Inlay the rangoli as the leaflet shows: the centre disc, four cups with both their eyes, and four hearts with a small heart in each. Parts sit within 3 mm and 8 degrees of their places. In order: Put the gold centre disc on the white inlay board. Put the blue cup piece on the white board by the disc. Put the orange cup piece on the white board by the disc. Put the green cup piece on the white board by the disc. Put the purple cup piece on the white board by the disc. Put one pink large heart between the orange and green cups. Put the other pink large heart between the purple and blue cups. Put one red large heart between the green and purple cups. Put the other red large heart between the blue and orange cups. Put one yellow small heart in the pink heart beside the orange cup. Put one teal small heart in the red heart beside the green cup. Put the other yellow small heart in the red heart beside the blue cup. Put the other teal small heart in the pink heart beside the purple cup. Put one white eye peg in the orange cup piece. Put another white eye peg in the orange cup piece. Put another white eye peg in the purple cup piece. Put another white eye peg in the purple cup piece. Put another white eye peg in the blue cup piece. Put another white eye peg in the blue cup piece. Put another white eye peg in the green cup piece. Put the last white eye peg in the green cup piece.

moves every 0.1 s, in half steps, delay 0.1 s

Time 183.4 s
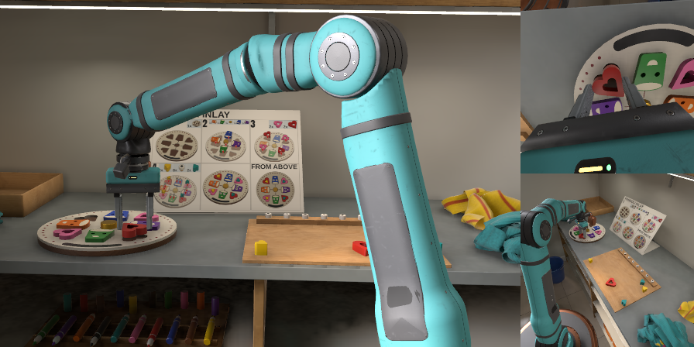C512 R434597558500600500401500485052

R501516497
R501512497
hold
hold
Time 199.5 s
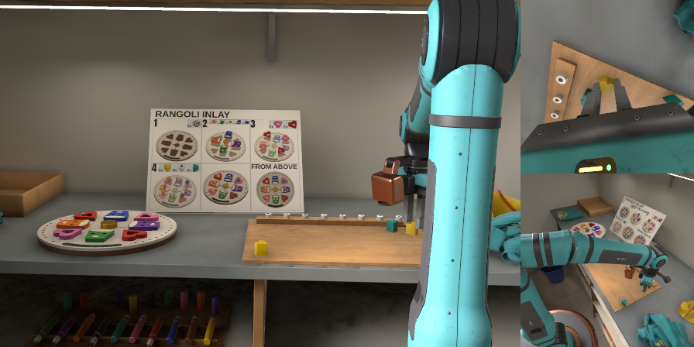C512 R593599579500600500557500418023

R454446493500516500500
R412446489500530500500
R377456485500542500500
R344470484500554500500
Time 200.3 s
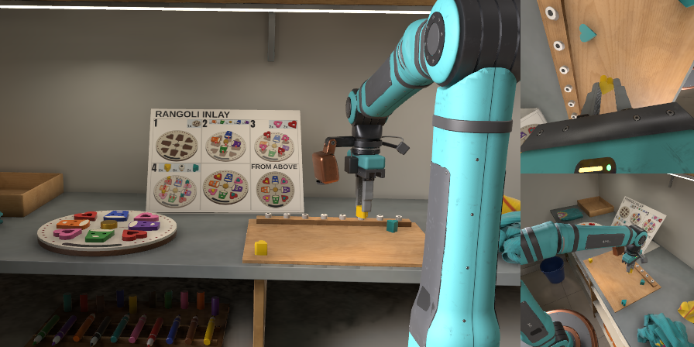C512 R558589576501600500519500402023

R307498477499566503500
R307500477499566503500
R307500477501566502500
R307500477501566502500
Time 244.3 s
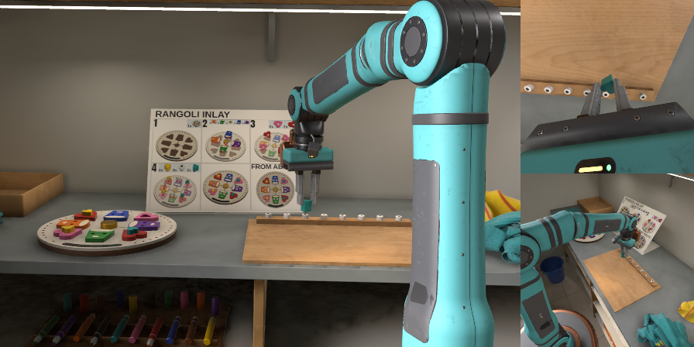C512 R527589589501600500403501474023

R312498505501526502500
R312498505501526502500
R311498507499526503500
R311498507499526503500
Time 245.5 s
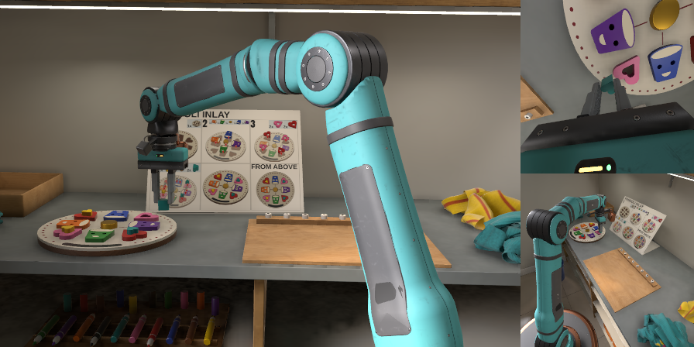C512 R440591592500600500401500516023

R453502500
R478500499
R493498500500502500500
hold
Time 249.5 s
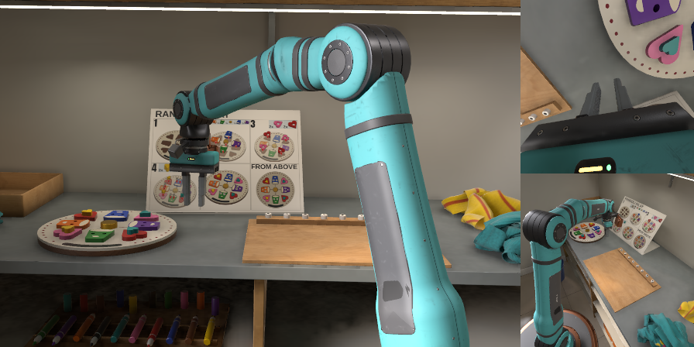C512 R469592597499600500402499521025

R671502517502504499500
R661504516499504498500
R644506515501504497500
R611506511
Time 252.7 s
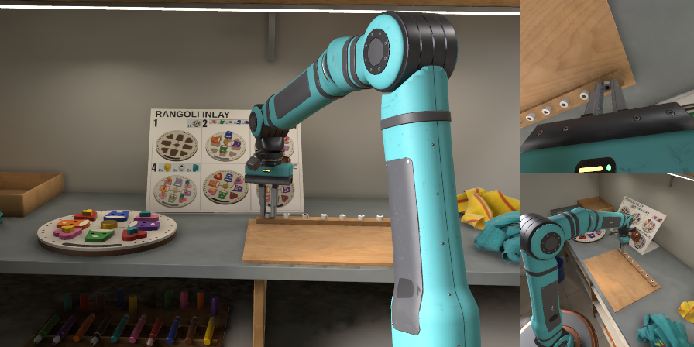C512 R508600601500600500403500524015

R496446498500500500509
R481448495
R457456491500498500500
R420472483500494500500
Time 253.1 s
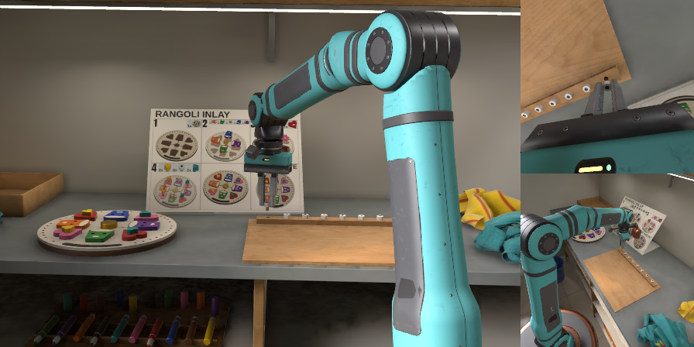C512 R507592601500600500403500524015

R386484477500492500500
R357492471501490502500
R339496468501488502500
R330496464501488502500
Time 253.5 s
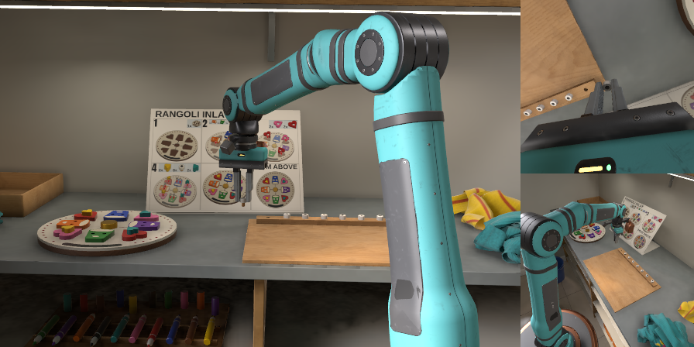C512 R486590597501600500402501519015

R324496463501488502500
R322498464500488500500
R322498464498488501500
R324498463498488501500
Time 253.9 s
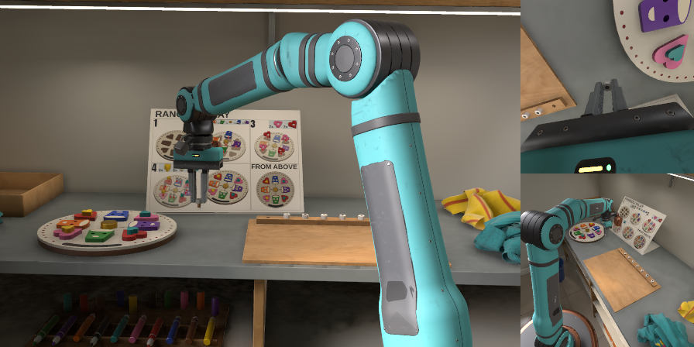C512 R459590592501600500401501513015

R324498463499488503500
R324496463499488503500
R322498464501488502500
R323500465501488502500
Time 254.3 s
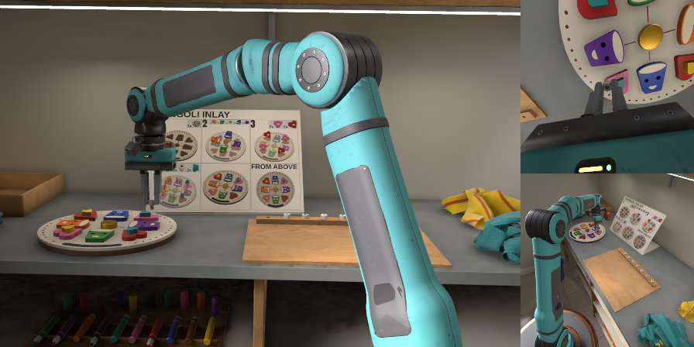C512 R435590587501600500400501507015

R325504464501488502500
R338508466499490503500
R354510470499490503500
R388510476
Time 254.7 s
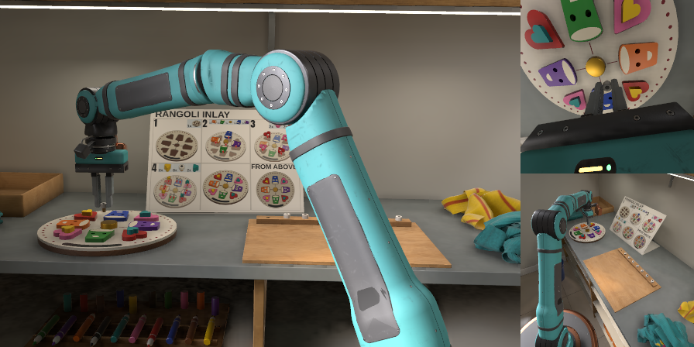C512 R408591582500600500400500501015

R422506482500494500500
R456502489
hold
hold
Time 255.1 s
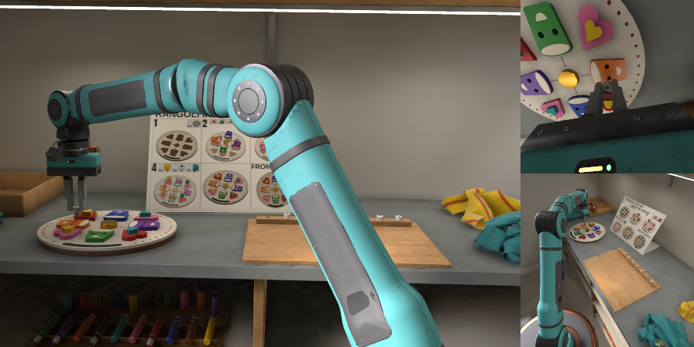C512 R395592579501600500400501497015

hold
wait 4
R501504497
R501510497500502500500
R501514497500516500500
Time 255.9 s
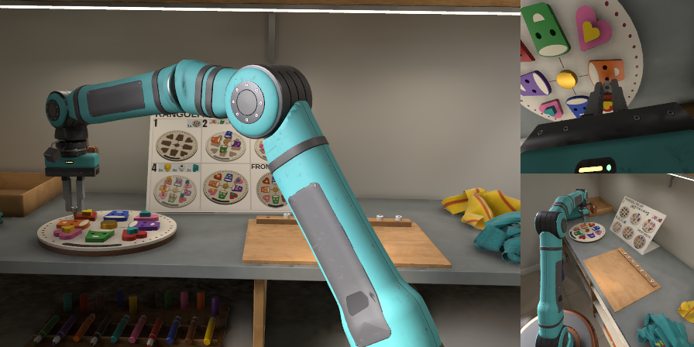C512 R395593579500600500400500497015

R501514497501530502500
R501514497501542502500
R501512497501544502500
R501508497500534500500
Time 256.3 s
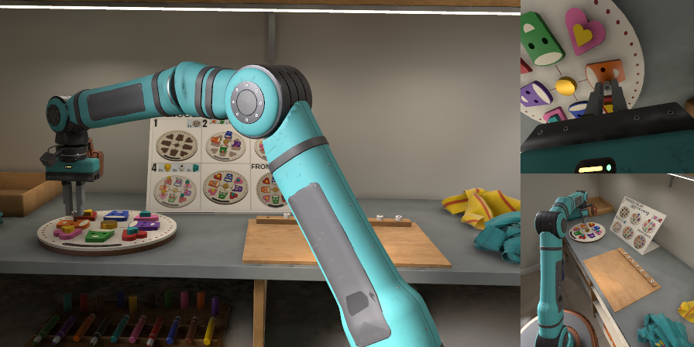C512 R395596579500600500401500516015

hold
hold
R501498497
hold
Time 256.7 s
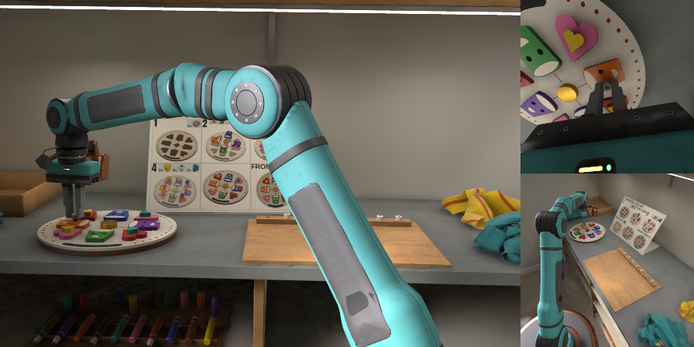C512 R395597579500600500403500524015

hold
R501504497
R502508499
R502510499
R502506499500500500510
R501500497500500500508
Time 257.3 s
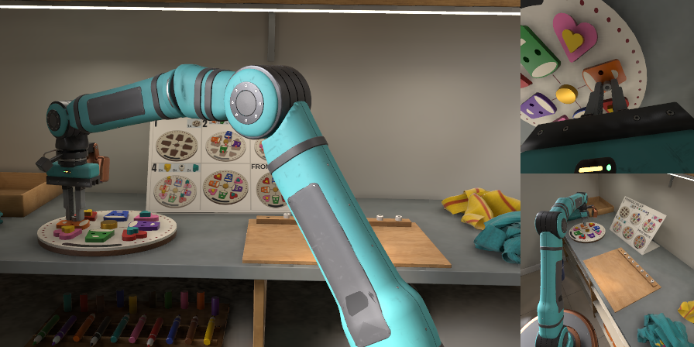C512 R395598579500600500403500524021

hold
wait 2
R501488497
R502480499
R506470499
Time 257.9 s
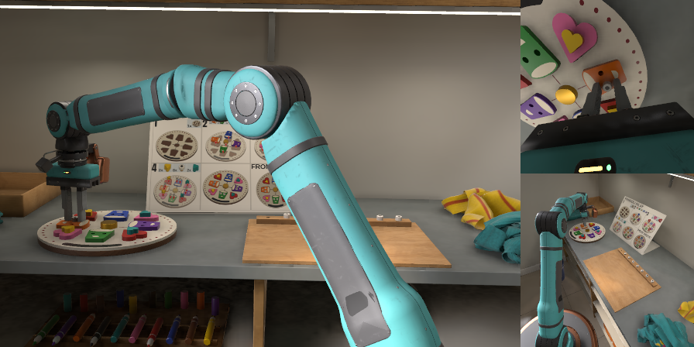C512 R395598579500600500403500524023

R514466501
R540470504
R569476510
R610486516
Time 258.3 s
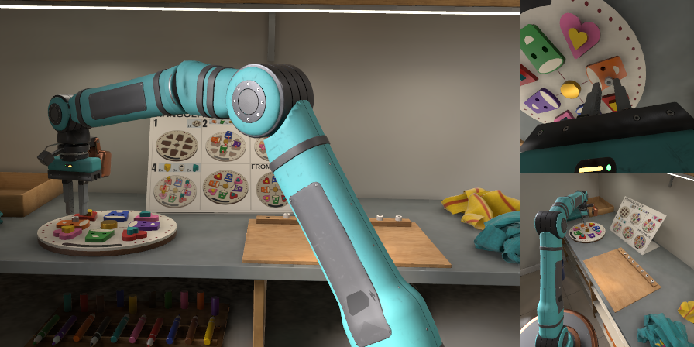C512 R397594580500600500403500524023

R643490522
R669494525
R681494527
R687496529
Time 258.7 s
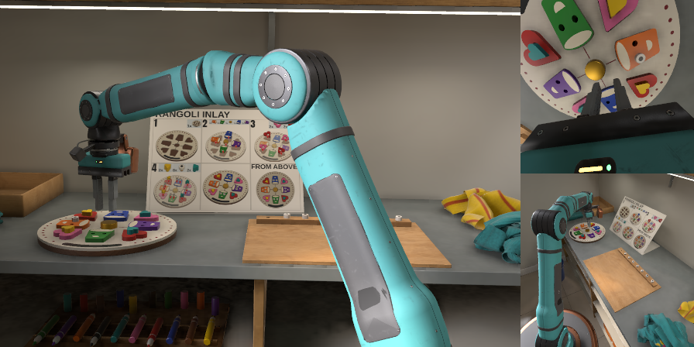C512 R419592584500600500403500524023

R688496530
R690498529
R690498529
R689498527
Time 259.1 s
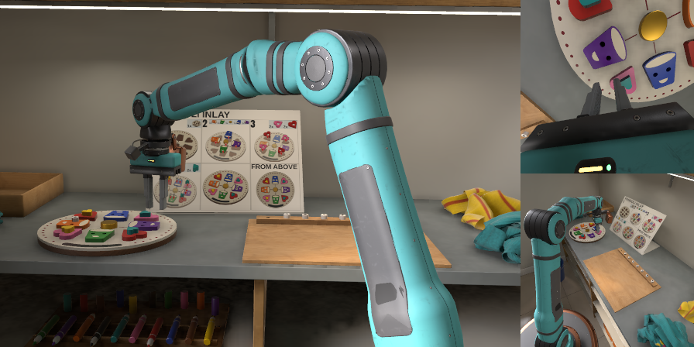C512 R448593589499600500403500524023

R689496527
R688496530
R688496530
R688498530
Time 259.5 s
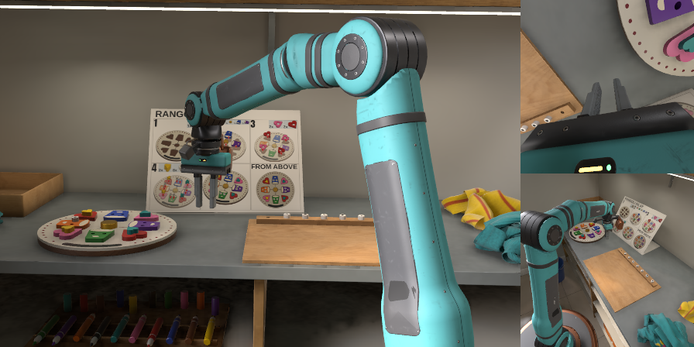C512 R474593593499600500403499524023

R687502529
R674504527
R657506525
R621506519
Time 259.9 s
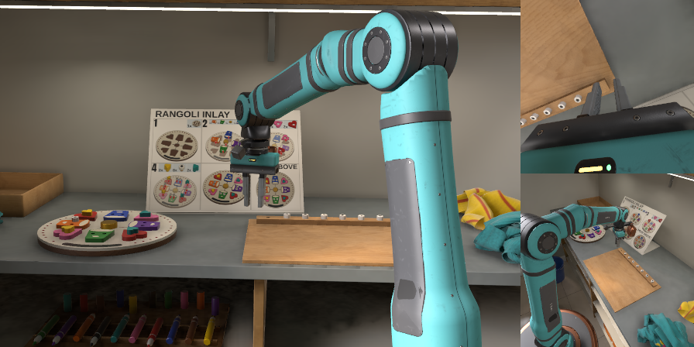C512 R502593598499600500403499524023

R585502514
R548500506
hold
R509498499
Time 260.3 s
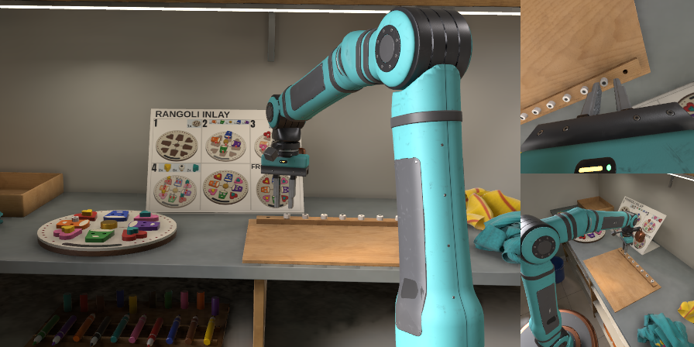C512 R519594601500600500403500524023

hold
hold
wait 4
R501506497
R501516497
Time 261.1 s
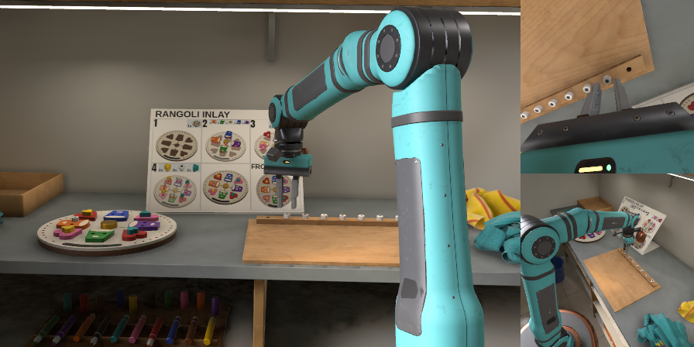C512 R519594601500600500403500524023

R501524497
R502528499
R502524499
R502518499500500500497
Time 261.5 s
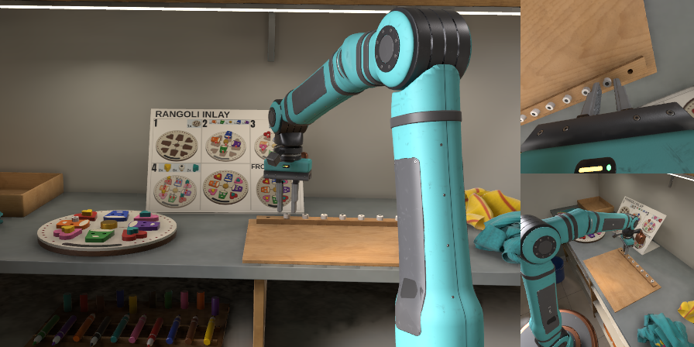C512 R519597601500600500403500524023

R501508497500500500496
hold
R501498497500500500497
hold
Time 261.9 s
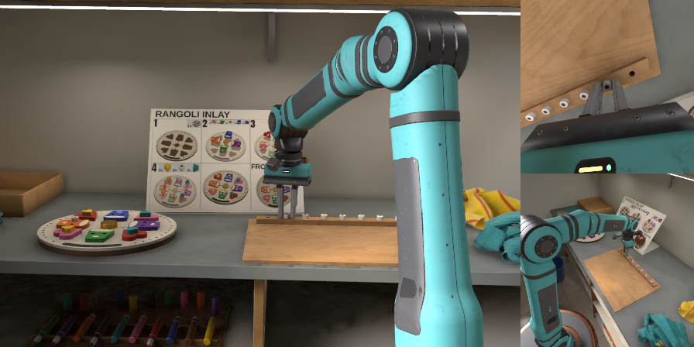C512 R519600601500600500403500524019

R501498497501500502497
hold
hold
R501496497
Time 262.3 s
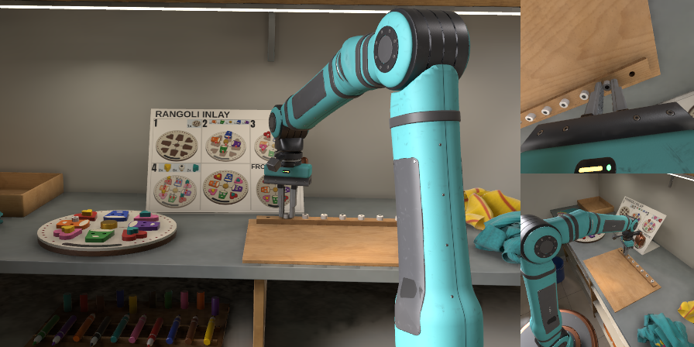C512 R519600601500600500403500524015

R502486499
R501474497500500500496
R499456498500500500509
R496446498
R480448493500502500500
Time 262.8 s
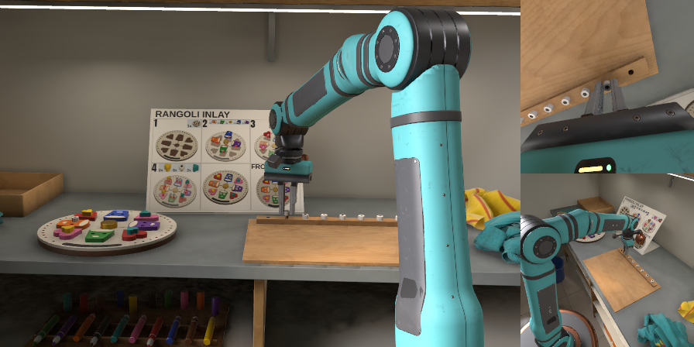C512 R519597601500600500403500524015

R459456490
R421472480500506500500
R389484473500508500500
R359492467500510500500
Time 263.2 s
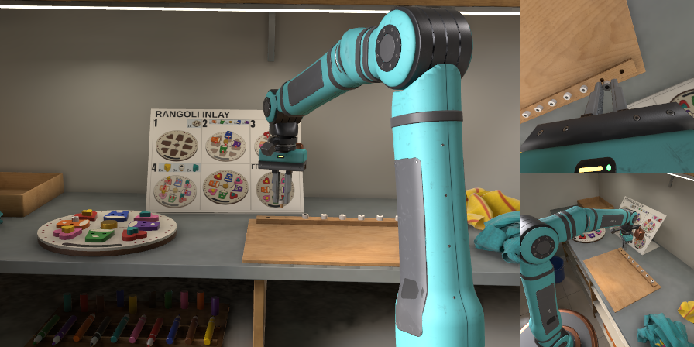C512 R512590599500600500403500526015

R340496462500510500500
R332498460500510500500
R327496459501510502500
R327496459499510503500
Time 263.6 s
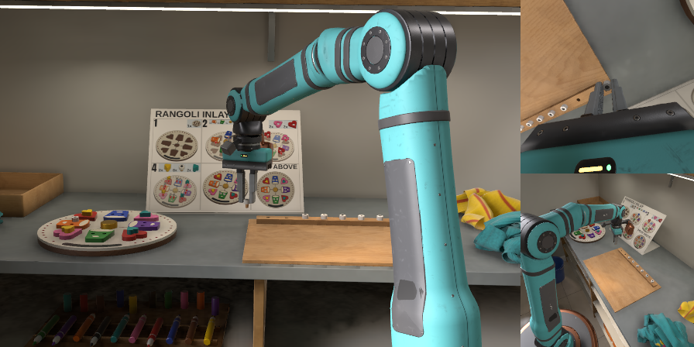C512 R491590595501600500405501530015

R325498460499510503500
R327498459499510503500
R325498460500512500500
R327496459500512500500
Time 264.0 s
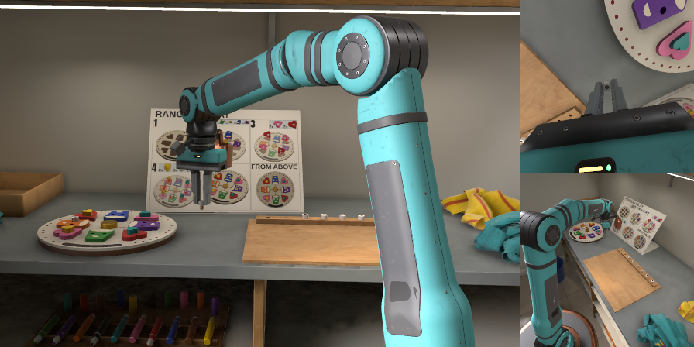C512 R461590588501600500407500536015

R327498459500512500500
R327498459499510503500
R327498459499510503500
R327500459499510503500
